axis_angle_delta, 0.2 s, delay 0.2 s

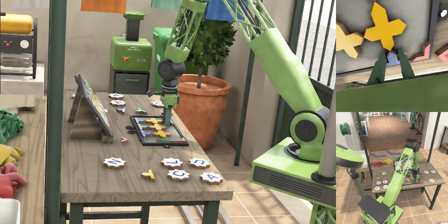R 678 -9 6, 0 0 -100, 70 -71 0, 30. Base. Camera -397 1800 699, 49 -82 -29, -84 -53 9

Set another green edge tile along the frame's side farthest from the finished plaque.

position: 2.5 -0.6 3.0; rotation: 0.01 0.02 1.00 3.6
base: 0.0 0.0 0.0
